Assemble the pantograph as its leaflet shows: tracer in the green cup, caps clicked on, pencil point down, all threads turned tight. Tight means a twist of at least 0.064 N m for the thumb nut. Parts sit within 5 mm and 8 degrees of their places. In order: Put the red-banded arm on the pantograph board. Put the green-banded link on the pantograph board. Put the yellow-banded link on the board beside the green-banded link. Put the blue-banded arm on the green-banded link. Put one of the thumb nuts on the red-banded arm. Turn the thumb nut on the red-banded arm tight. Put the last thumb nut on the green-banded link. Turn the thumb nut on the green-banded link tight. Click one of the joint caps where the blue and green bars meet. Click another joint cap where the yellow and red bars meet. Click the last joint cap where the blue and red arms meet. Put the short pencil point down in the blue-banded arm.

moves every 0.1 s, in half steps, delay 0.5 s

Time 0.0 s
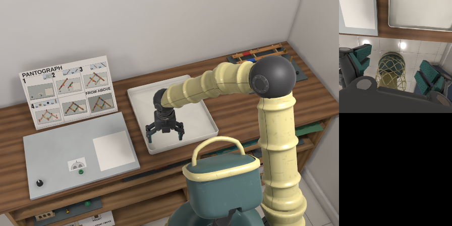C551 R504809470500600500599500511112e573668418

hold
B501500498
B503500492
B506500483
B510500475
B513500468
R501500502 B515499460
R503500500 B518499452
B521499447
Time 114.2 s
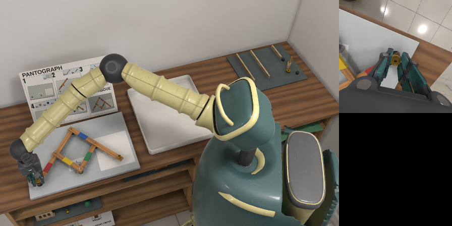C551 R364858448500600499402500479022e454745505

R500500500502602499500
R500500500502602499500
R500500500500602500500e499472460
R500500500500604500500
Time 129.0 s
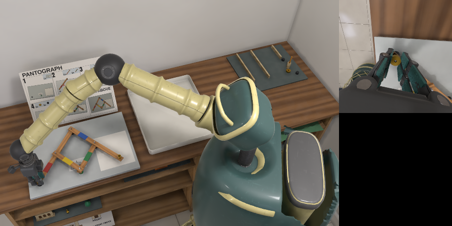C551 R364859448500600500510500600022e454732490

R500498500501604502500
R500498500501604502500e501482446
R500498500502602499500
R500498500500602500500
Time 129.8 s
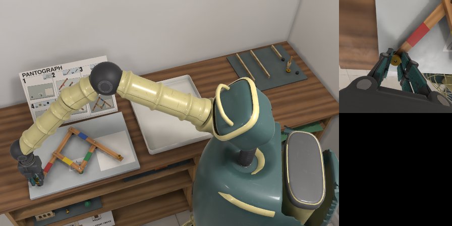C551 R364859448500600500599500490022e454724468

hold
hold
hold
R499498498500500500518
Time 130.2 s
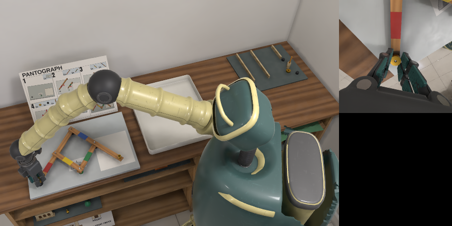C551 R364859448500600500579500439023e454722459

hold
hold
hold
R501494502500500500506
R501480502
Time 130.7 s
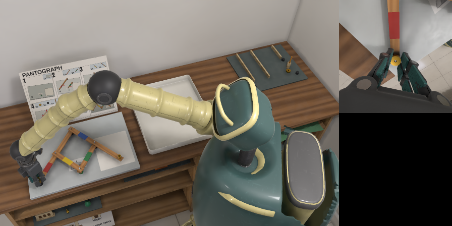C551 R364859448500600500579500439024e454722459

R506470505500498500500
R516466511500492500500
R530468525500484500500
R546476543500478500500
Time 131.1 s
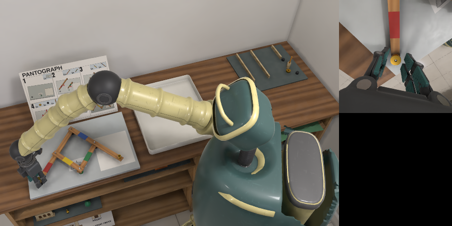C551 R364858448500600500579500439043e454722459

R560484555500470500500
R568488561499466498500e534456570
R570488564499464498500e536458576
R572490566500464500500e538460572
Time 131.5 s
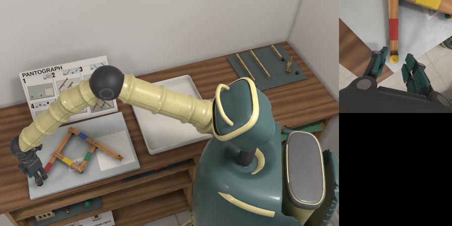C551 R367851451500600500583500444046e458715461

R569492563502466499500e539466566
R564492556500470497500
R552492548500474497500
R543494542502480499500
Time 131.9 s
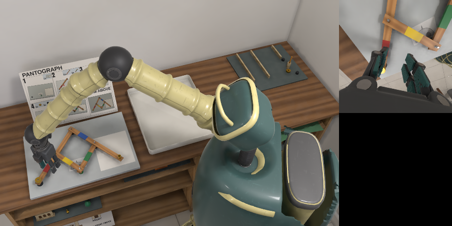C551 R380849462500600500593500462046e463707471

R533496530502484499500
R523496520500488500500
R515498513500492500500
R510498510
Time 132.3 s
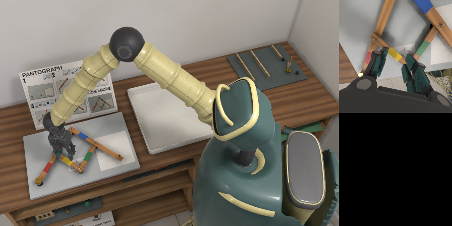C551 R394847475500600500599500487046e472699486

R504498505500498497500
hold
hold
R500500497
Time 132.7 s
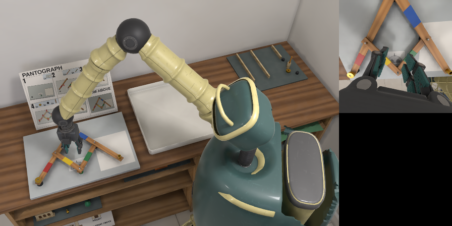C551 R401846482499600500600501499046e478696494

hold
hold
R500500503
B500500497
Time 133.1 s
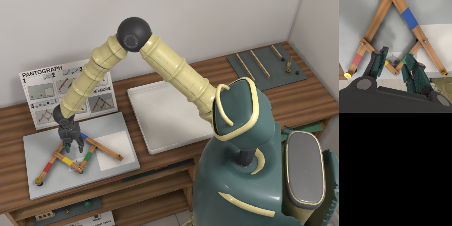C551 R402846482501600500600499500046e478696494

B500500489
R502498499 B500500480
R503498500 B500500472
R501498502 B500500464
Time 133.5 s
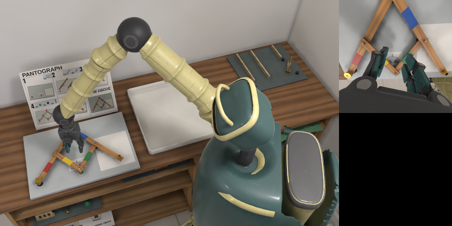C551 R402846482501600500600499500046e478696494

R501500502 B500500457
R501500502 B500500450
B500500444
R501498502 B500500438
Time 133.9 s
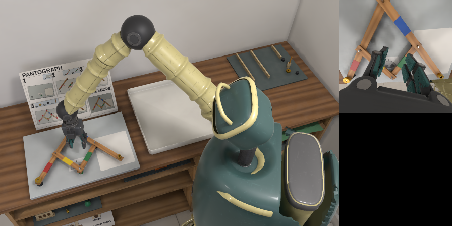C551 R405846490501600500600499495046e481696497

B500500433
B500500429
B500500424
R502500499 B500500422
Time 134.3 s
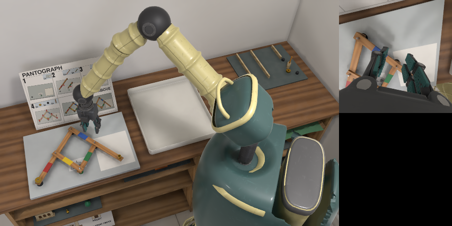C551 R420846514501600500598499482046e494696509

B500500420
B500500419
R500498500 B500500418
B500500419
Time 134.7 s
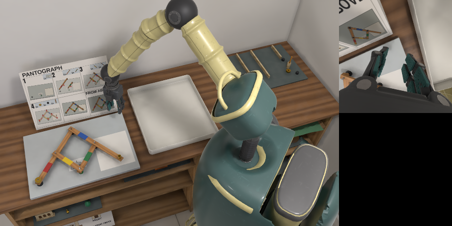C551 R451846549501600500591499459046e525696528

B500500421
B500500423
B500500426
B500500430
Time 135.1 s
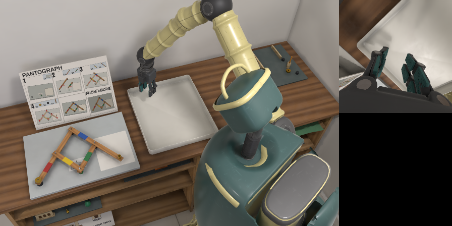C551 R492846576500600499578499437046e558696537

B500500434
B500500439
B500500446
R497500500 B500500452
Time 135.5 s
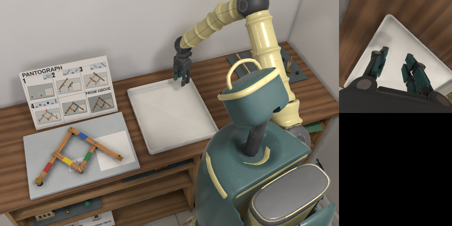C551 R535846592500600499561499421046e591696539

B500500459
R497500500 B500500467
B500500475
R497498500 B500500483
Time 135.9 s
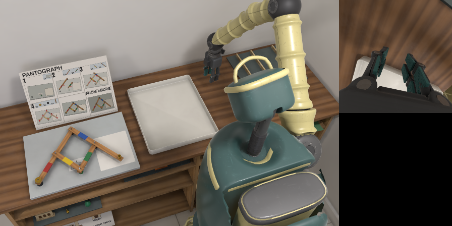C551 R568846596500600499547499412046e611696535

R494498499 B500500491
hold
hold
R500500500
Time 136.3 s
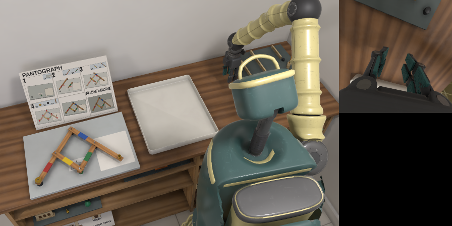C551 R591846596500600499536499407046e628696530

hold
hold
hold
R507500502500498500500
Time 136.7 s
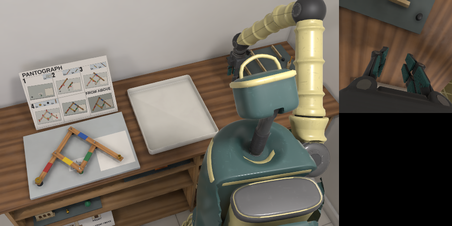C551 R595846596500600499534499406046e632696528

R519500508500494500500
R538502513500486500500
R556504520500482500500
R572504528500476500500
R586504532500470500500e585524508
R593506534500468500500e592530507
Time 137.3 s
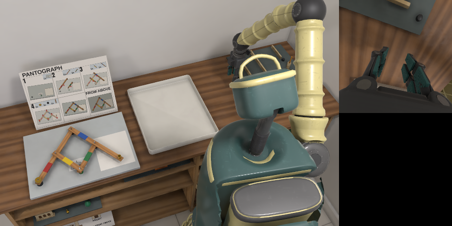C551 R597846597500600499536499407046e633696529

R594506536500468500500e588532505
R592506537502468499500e582532502
R594504536502468499500
R594504536500468500500
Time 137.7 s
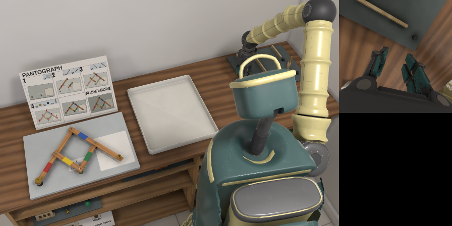C551 R612847603500600499552499415046e648700530

R595506535500468500500
R595506535502470499500e572540495
R594504536502468499500e571542493
R591504536502468499500e562544495
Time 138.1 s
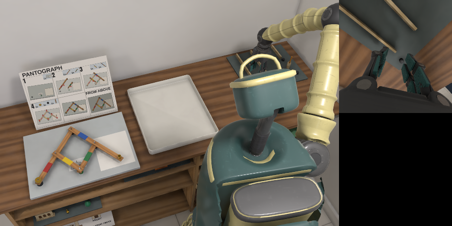C551 R633848611500600500572500431046e667707531

R588508535502470499500
R583510532502472499500
R572514528500474500500
R554520521500480500500
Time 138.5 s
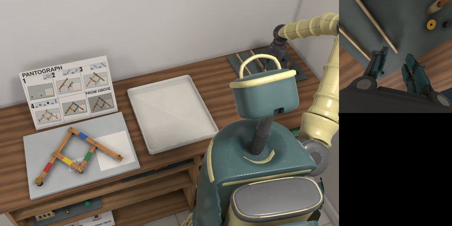C551 R654849619500600500587500450046e684716529

R541526516502486499500
R526526510502490499500e512528506
R515524506e509524505
R508516501502498499500e504512505
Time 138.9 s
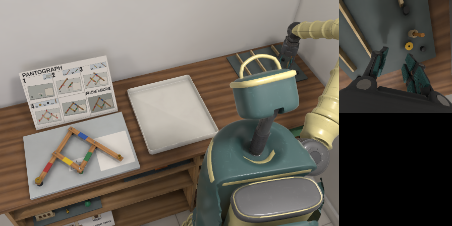C551 R673852626499600499596500471046e694726529

R504510502e500506503
hold
hold
hold
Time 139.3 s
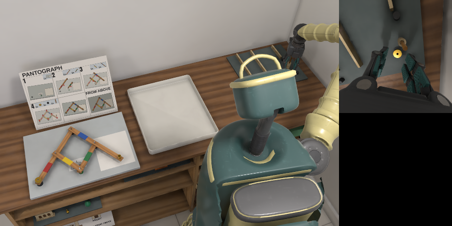C551 R679858629499600500598500478046e697733530

hold
hold
hold
hold
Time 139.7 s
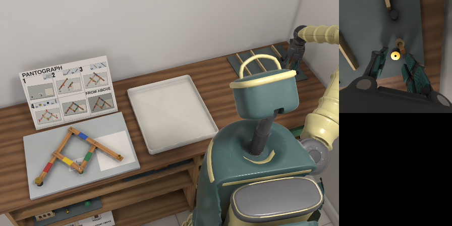C551 R680859629500600500598500479046e697733531

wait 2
R500510500
R498520501
R498526501
R498526501
R499520498
R499510498
hold
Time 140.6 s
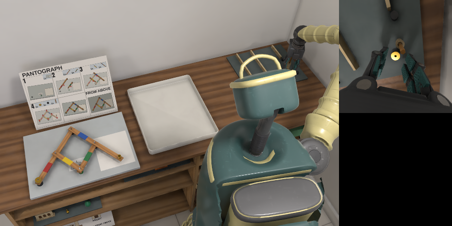C551 R680861629500600500598500479046e697735531

hold
R500500500500500500468
R500500500
hold
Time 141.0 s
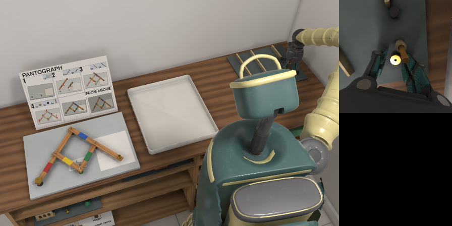C551 R680866629500600500598500479046e696737533

hold
hold
hold
hold
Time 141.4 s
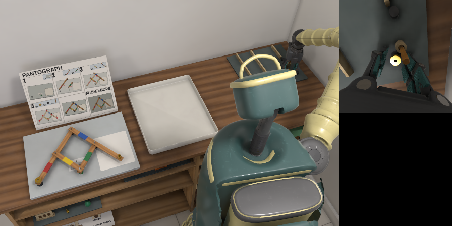C551 R680866629500600500598500479046e696737533

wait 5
R499484498
R498466497
R492442493500496500500e509470483
R481426489499492498500e508460478
R460432478499484498500
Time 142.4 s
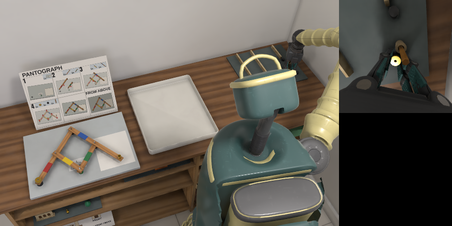C551 R680866629500600500598500479023e696737533

R433450463500474500500
R419472454498468501500
R414486451497464500500e490472490
R412494449497462500500e489478493
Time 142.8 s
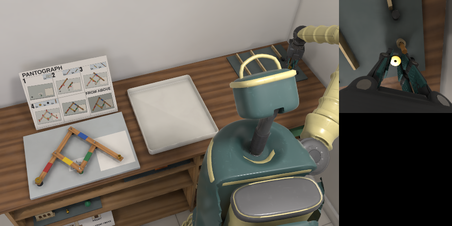C551 R679855628500600500598500482023e698731529

R411494448500462500500e485476494
R409494449500464500500e482476496
R408494447498464501500
R408494450498462501500
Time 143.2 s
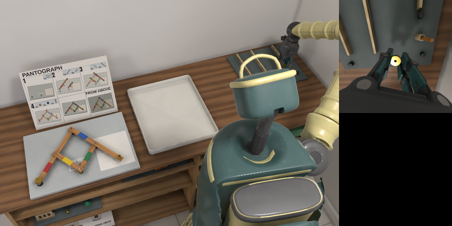C551 R665848620500600500600500501023e696723526

R409494449498462501500e475484504
R411494448498464501500e476488506
R411494448498464501500e472486506
R411494450500464500500e468486507
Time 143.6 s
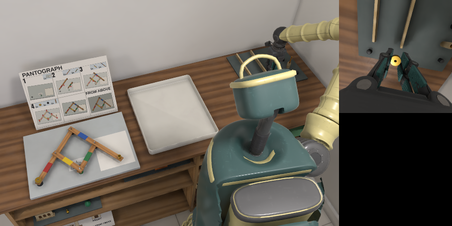C551 R643847608501600500594499533023e691716525

R411494450500464500500
R418494453498466501500
R427494458498470501500
R440496465498476501500e479496509
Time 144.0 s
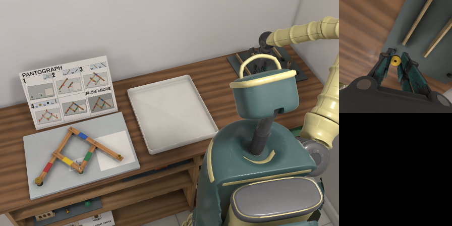C551 R623846596501600500581500558023e685712526

R452498471500480503500e485500507
R467498480501486502500e488500504
R476498486500490500500
R483498491500494500500
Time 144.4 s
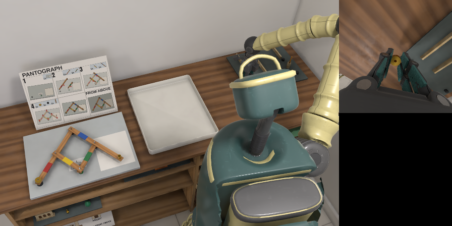C551 R605845586501600500564500577023e676709528

R489500496500496500500
R496498498
R499498498
hold
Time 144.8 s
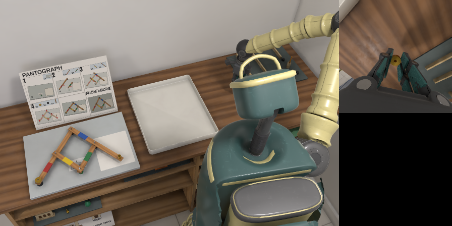C551 R597844582500600500555500584023e673709529

hold
hold
hold
R500500500
hold
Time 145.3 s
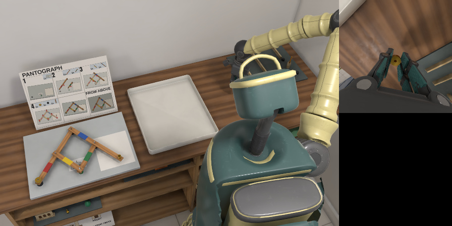C551 R595844581500600500552500585023e672708530

hold
R500500500
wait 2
B500500501
B500500507
B500500516
B500500524
R496500501 B500500532
B500500539
R497498500 B500500546
